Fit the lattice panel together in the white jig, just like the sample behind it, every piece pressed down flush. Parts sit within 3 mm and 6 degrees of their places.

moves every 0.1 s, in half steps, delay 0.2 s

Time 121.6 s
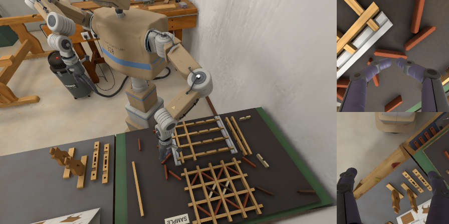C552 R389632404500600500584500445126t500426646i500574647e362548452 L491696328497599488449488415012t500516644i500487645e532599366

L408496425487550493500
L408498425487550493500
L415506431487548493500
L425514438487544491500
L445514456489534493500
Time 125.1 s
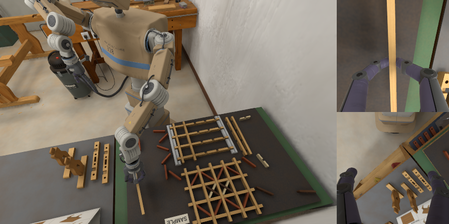C552 R389632404500600500584500445126t500426646i500574647e362548452 L458696299496597475408487464005t500510645i500489646e487605359

L630490562512420499500
L637494571512414499500
L633498575512416499500e589494521
L632498579512414497500
L624496580512414497500
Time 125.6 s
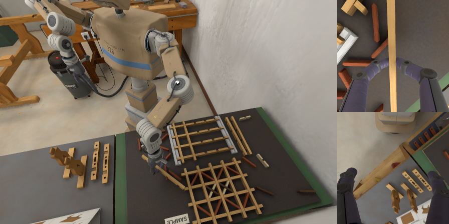C552 R389632404500600500584500445126t500426646i500574647e362548452 L493693315510599487457492410005t500510645i500489646e518600360

L618498581510414497500
L614498583510412499500
L606498579508414499500
L600498578508414497500
L595498574508416497500
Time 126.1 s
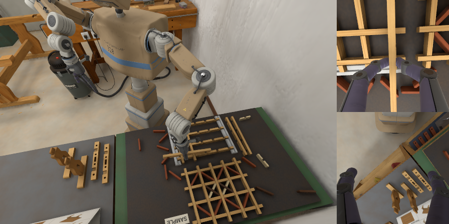C552 R389632404500600500584500445126t500426646i500574647e362548452 L522693334515599504527500404005t500510645i500489646e536599369

L589496569506416496500
L585496567506414496500
L580496560504414496500
L578498556504416496500
L570504548504418496500
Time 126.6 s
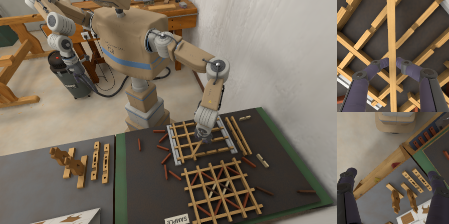C552 R389632404500600500584500445126t500426646i500574647e362548452 L549693353507598520591502459005t500510645i500489646e554597384

L561510539502424498500
L544512528500442498500
L527510516500462498500t500474485i500542470
L511506509500482498500
hold
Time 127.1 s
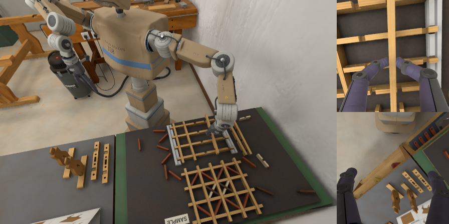C552 R389632404500600500584500445126t500426646i500574647e362548452 L562696362496597523599500515005t500510645i500489646e558595389

hold
L500496504500500500500
hold
hold
hold
hold
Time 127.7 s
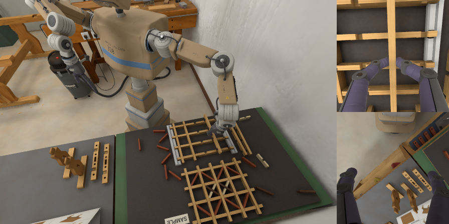C552 R389632404500600500584500445126t500426646i500574647e362548452 L564697362496597523598500520005t500510645i500489646e558595389

L496498502
L494498500
hold
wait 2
L502498506498498502500
L504502506498496502500
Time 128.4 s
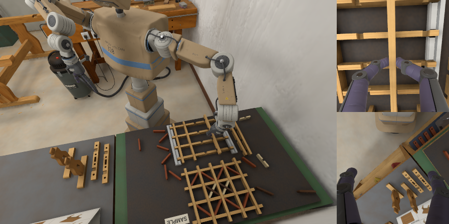C552 R389632404500600500584500445126t500426646i500574647e362548452 L563697362496597523598500520005t500510645i500489646e557596389

L502512506
L500518504
L498520504
L500520504
L500516502
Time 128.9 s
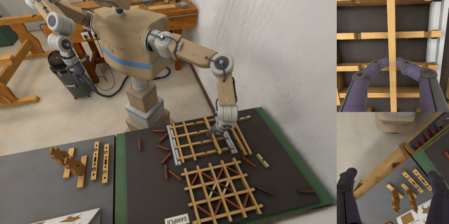C552 R389632404500600500584500445126t500426646i500574647e362548452 L563700362494597522598501521005t500510645i500489646e557596388

L500514502
L500516504
L498518504
L500520502
L500518504
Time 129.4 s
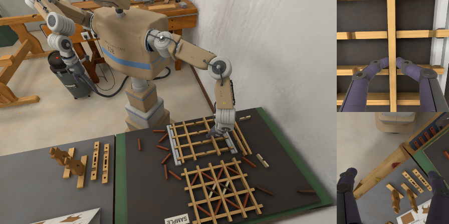C552 R389632404500600500584500445126t500426646i500574647e362548452 L563705362494597522598501521005t500510645i500489646e555598386

Lt500474484i500541471
hold
L500514504
hold
hold
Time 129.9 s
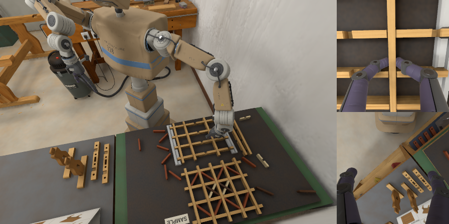C552 R389632404500600500584500445126t500426646i500574647e362548451 L564707362494597522598501522005t500510644i500489645e554600385

L500504504t500481491i500531483
L500498504t500494498i500510497
L500498504t500501500i500499500
L500496504t500503500i500497500
L498488504t500504500i500497500
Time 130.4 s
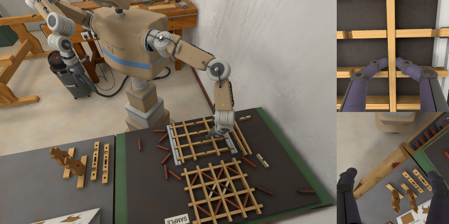C552 R390632404500600500584500445126t500426646i500574647e362548452 L564707362494597522598501521007t500511644i500487646e555600385

L498476504
L498468504t500501500
L500464504498498500500t500502501i500498500
L511462507498500498500t500503501i500498500
L525462510496502494500t500504501i500498500
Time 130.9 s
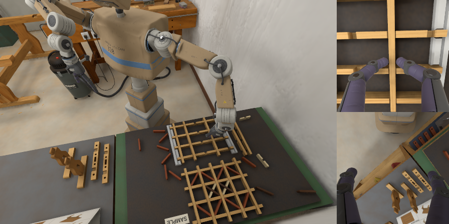C552 R389632404500600500584500445126t500426646i500574647e362548452 L564702362495598521598501522014t500515644i500484646e557597388

L549470516493502487500t500503501
L571482520489502481500t500502501i500499500
L588490525488502475500
L594496527488504473500t500501500
L590502525488504475500
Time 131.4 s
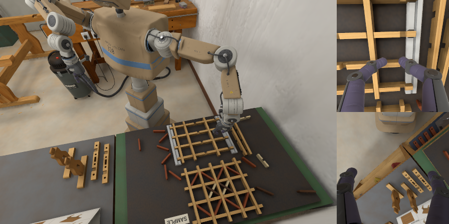C552 R389632404500600500584500445126t500426646i500574647e362548452 L577696365506599515598491520021t500519646i500482646e561592394

L582510523488504477500
L559512517489502483500
L537512513493502489500
L515506507
hold
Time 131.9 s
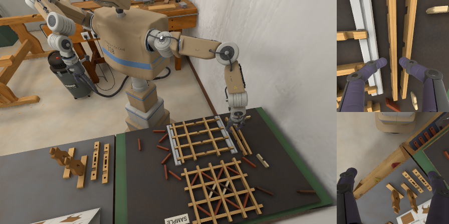C552 R389632404500600500584500445126t500426646i500574647e362548452 L598699370525597505595475519021t500519646i500481646e564589400

L500496502
hold
L500500504t500496500i500504500
L500522504500500498500
L500540502t500496500i500504500
L498530500t500496500i500505500
Lt500496500
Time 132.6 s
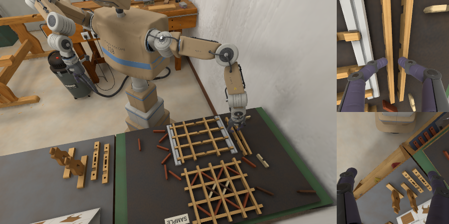C552 R389632404500600500584500445126t500426646i500574647e362548452 L599702370526596505595474519016t500517646i500484646e563591398

Lt500496500i500505500
Lt500495498i500508497
Lt500484492i500525487
Lt500475485i500538475
Lt500473484i500540472
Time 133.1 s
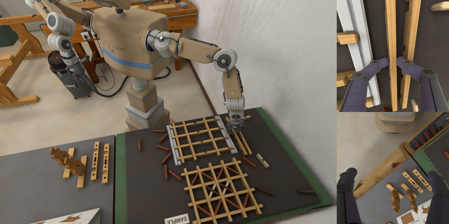C552 R389632404500600500584500445126t500426646i500574647e362548452 L599706370526596505594473519008t500512646i500487647e562593396

Li500540472
L498488504
L498476504
L498462502
L496452504e514484529
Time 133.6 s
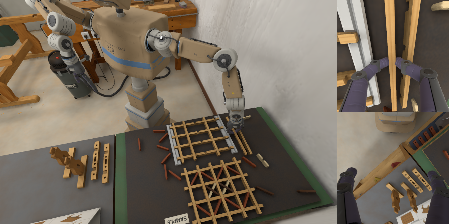C552 R389632404500600500584500445126t500426646i500574647e362548452 L599705370526596505594473519005t500510644i500488646e562593396

L481454507500500506500
L463460509497500514500
L437476515494500526500
L416496517493500534500
L425508516494500530500
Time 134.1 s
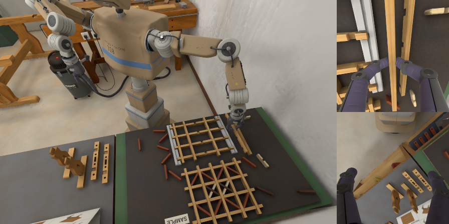C552 R389632404500600500584500445126t500426646i500574647e362548452 L593695371520598503596480519005t500510644i500488646e566586407

L445512512496500522500
L473508508
hold
L498496504
hold
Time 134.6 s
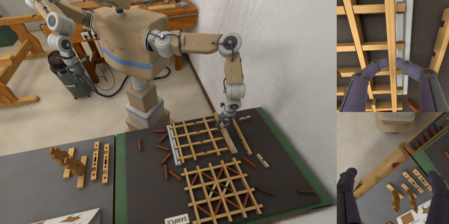C552 R389632404500600500584500445126t500426646i500574647e362548452 L579697373501600500598499520005t500510644i500488646e567586410

L500498502
L500510502498500502500
L500520502i500541471
L500522502498498500500
L500520502
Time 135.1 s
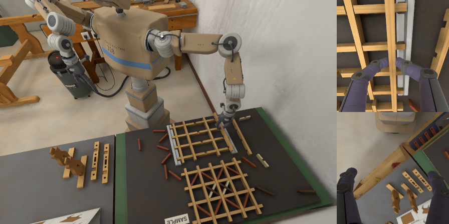C552 R389632404500600500584500445126t500426646i500574647e362548452 L579698373501600500598499520005t500510644i500488646e567586410

L500516502498500500500
L500514502
L498514504
L498514504
hold
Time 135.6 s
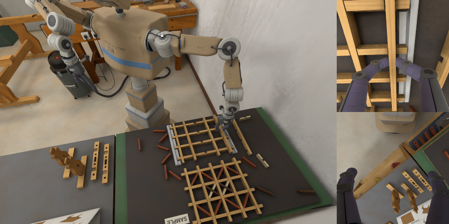C552 R389632404500600500584500445126t500426646i500574647e362548452 L579704373500600498598500520005t500510644i500489646e567589407

hold
Lt500481490i500533480
L498496502t500493497i500512495
Lt500501500i500499500
L500494502500502500500t500503500i500497500
L500480500500512500500t500505500i500496500
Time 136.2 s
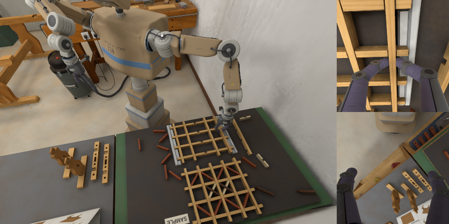C552 R389632404500600500584500445126t500426646i500574647e362548452 L579705373500600499598500520006t500511644i500488646e566590406

L500468496500528500500t500518501i500483500
L501468492500554500500t500517501
L503478486500576498500t500511501i500488500
L504488480500588498500i500496500e492498477
L504496478500592498500e492508475
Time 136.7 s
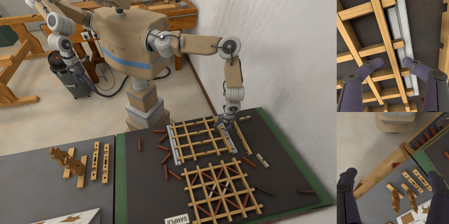C552 R389632404500600500584500445126t500426646i500574647e362548452 L580700371500600499599500483041t500529645i500471647e566586406

L504496478500594500500
L504496480500592500500
L503496482500590498500
L503498484500584498500
L501500488500564500500
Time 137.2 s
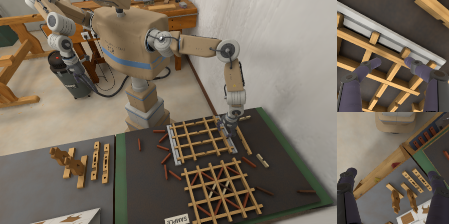C552 R389632404500600500584500445126t500426646i500574647e362548452 L581700365500600500552500415042t500529646i500471647e563587400

L501504492500544500500
L500510498500522500500
L500514502
L498516504
L498518504
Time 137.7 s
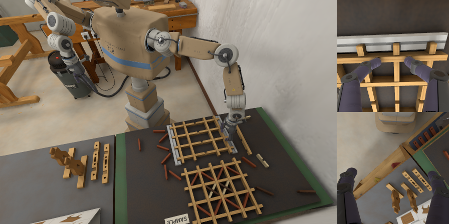C552 R389632404500600500584500445126t500426646i500574647e362548452 L581702363500600500519501402041t500529646i500471646e562589396

hold
L500512502t500500501
L500486502t500496500i500506500
L500462502t500492499i500512498
L498462502t500501500i500499500
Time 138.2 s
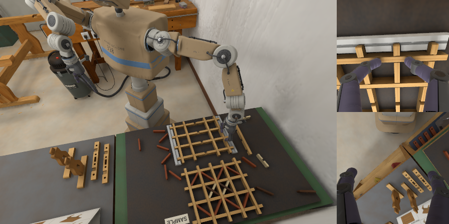C552 R389632404500600500584500445126t500426646i500574647e362548451 L581702363500600500519500402040t500529646i500472646e562589396

L496476506i500495501
Lt500505501
hold
hold
hold
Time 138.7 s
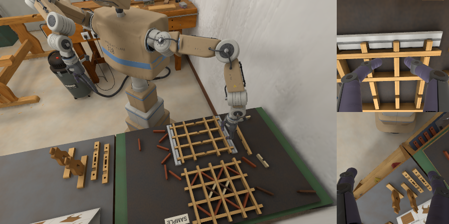C552 R389632404500600500584500445126t500426646i500574647e362548452 L581697363500600500520500402041t500529646i500472646e563586398

L502498502
hold
hold
hold
L506492504498488498500t500490500i500510500
L515488507498470496500t500492499i500511498
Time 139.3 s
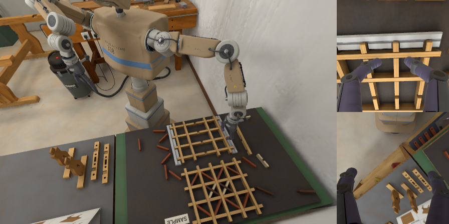C552 R389632404500600500584500445126t500426646i500574647e362548452 L581697362500600500520500402041t500529646i500471646e563586398

L529490508500446496500t500497500i500503500
L541494509500428494500t500499500i500502500
L551496512499416492500t500488496i500515495e502520500
L555496514497410490500t500497501i500503501
L557496513495408490500t500492497i500512496
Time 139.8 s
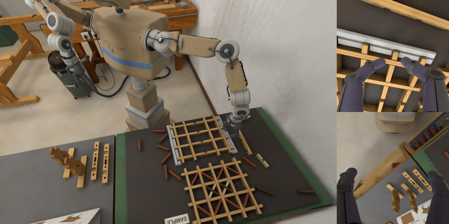C552 R389632404500600500584500445126t500426646i500574647e362548452 L587696363503600501553499415028t500523646i500478646e563586399

L557498513493410489500t500504502i500494503
L553506512493414489500
L547512512491418491500
L533514509492438493500
L521512508494460496500
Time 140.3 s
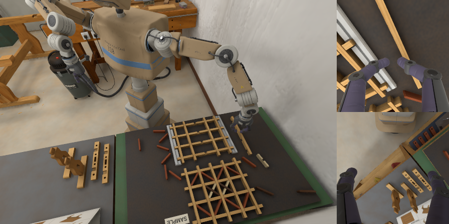C552 R389632404500600500584500445126t500426646i500574647e362548452 L603697366511599502598489481017t500518645i500484646e563592398

L510506505498480496500
hold
hold
hold
hold
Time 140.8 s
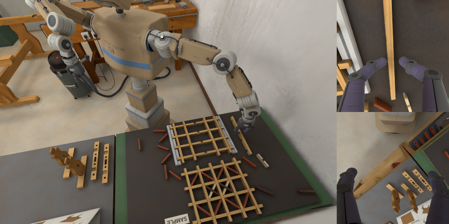C552 R389632404500600500584500445126t500426646i500574647e362548452 L608700367514599502598485515021t500519646i500481647e561596395

hold
L496494506
L494492506
hold
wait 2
L502518502498498500500t500495500i500505500
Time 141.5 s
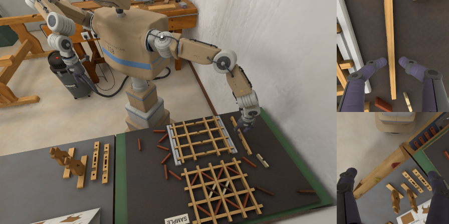C552 R389632404500600500584500445126t500426646i500574647e362548452 L608700367515599502598485515021t500519646i500481647e562595396

L500538502
L496528502500500502500t500495500i500505500
Lt500495500i500505500
L496496506t500495500i500505500
Lt500499500i500502500
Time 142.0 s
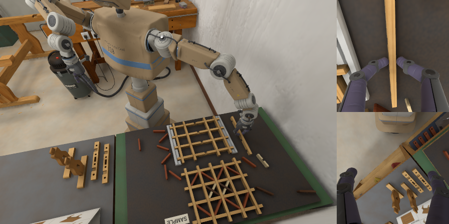C552 R389632404500600500584500445126t500426646i500574647e362548452 L608706367514599502598486515012t500514646i500485647e559599391

Lt500490495i500517492
Lt500479488i500532481
Lt500472482i500541471
L498492504
L500484502t500473484i500541472
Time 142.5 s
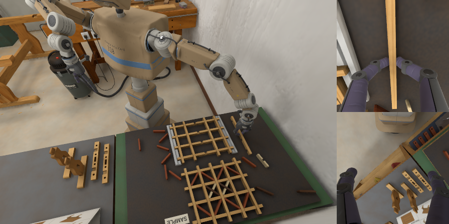C552 R389632404500600500584500445126t500426646i500574647e362548452 L608706367514599502598486516006t500511645i500488646e559599391

L498474502t500474485
L496462504i500541471
L494454506
L482452505
Re504502496 L460456501500498502500e510462521
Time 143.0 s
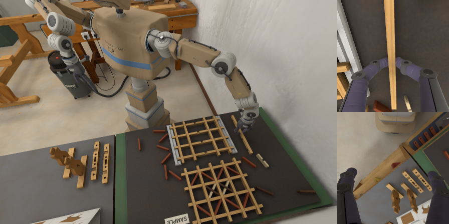C552 R389632404500600500584500445126t500426646i500574647e362548452 L608702367514599502598486516005t500510644i500488646e561596394

L428470496500498506500
L396482492499498508500
L374490490497498508500
L366494491497498510500
L362498491499498510500
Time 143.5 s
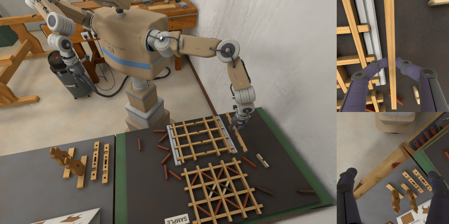C552 R389632404500600500584500445126t500426646i500574647e362548452 L590694366511599501598489517005t500510644i500488646e565585403

L360500489499496510500
L370504490499496510500
L382510493499498510500
L416512497499498508500
L446512500
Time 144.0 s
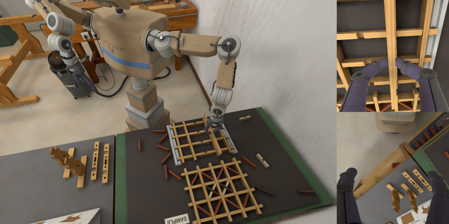C552 R389632404500600500584500445126t500426646i500574647e362548452 L558694363504600500598496519005t500510644i500488646e564586402

L474506500500500504500
hold
L500498504
hold
hold
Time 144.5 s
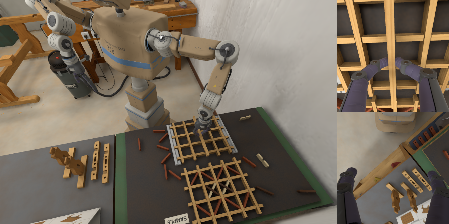C552 R389632404500600500584500445126t500426646i500574647e362548452 L545697362500600500598500520005t500510644i500488646e563589398

L504498502498500504500
L506504502498500506500
L504512504
L500520504500500502500
L500522502
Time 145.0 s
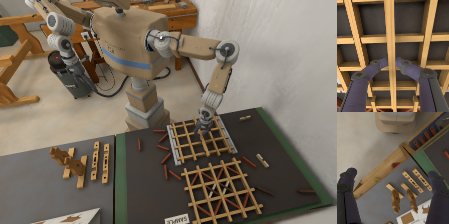C552 R389632404500600500584500445126t500426646i500574647e362548452 L546698362498600499598502520005t500510644i500488646e563588399

L500520502
L500516504
L500516504
L500518504
L502520504
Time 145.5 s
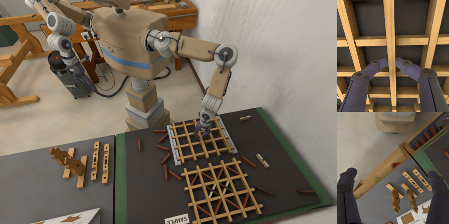C552 R389632404500600500584500445126t500426646i500574647e362548452 L546704362497600499598503520005t500510644i500488646e562590396

L502520502
L502518502
L502518504
Li500540473
hold
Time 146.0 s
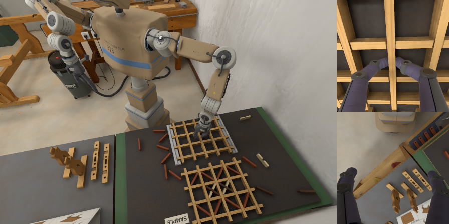C552 R389632404500600500584500445126t500426646i500574647e362548451 L546707363497600499598504520005t500510644i500488645e561592394

hold
L502506504t500480489i500532482
L502498504500500500500t500493497i500512496
L502498504t500501500i500499500
L500498504t500503500i500498500
